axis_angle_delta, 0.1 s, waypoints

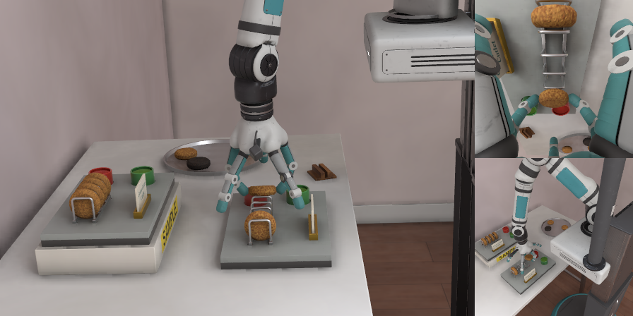R 371 219 81, 0 -8 -100, 62 -78 6, 158, tips 0 -119 127, 110 -36 131, 21 28 148, -69 94 130, -34 -10 148. Base. Camera 234 1607 617, 12 -94 -32, -99 -11 -6

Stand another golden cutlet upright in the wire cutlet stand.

position: 0.0 0.2 -1.2; rotation: -0.99 -0.10 0.00 6.8; thumb: 0.0 0.0 0.1; index: 0.2 -0.1 -0.2; middle: -0.4 -0.4 -0.1; ring: 0.0 0.0 0.0; little: 0.5 0.3 -0.2
base: 0.0 -0.1 0.0
